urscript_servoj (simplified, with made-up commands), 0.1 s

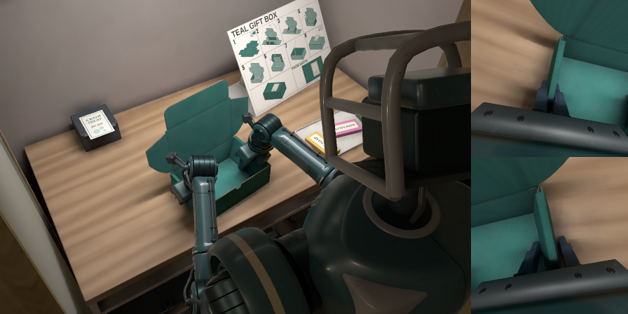R joints 34 -4 -18 67 5 -80 7, 593 -90 23, 34 8 -94, 21 -98 -1, 37. L joints 24 0 -21 88 -4 -90 32, 542 127 45, 39 7 -92, 20 -98 1, 9. Torso joints 502. Base. Camera -182 369 1000, 61 -33 -73, -47 -88 0
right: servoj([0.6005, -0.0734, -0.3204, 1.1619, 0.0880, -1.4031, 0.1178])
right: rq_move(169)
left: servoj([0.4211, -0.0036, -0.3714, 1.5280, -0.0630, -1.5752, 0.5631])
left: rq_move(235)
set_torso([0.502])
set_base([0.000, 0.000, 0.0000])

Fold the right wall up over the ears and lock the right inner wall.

right: servoj([0.6055, -0.0638, -0.3135, 1.1585, 0.0959, -1.4126, 0.1067])
right: rq_move(252)
left: servoj([0.4217, -0.0039, -0.3718, 1.5258, -0.0719, -1.5780, 0.5693])
left: rq_move(255)
